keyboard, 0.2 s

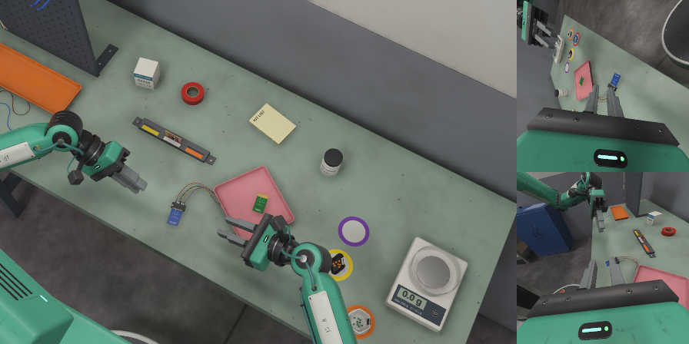R 17 1316 474, -83 34 45, 48 0 88, 24. L -190 1361 587, 72 61 -34, -65 76 1, 16. Camera 1494, 6 91 42, 100 -6 0

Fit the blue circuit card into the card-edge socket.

esc
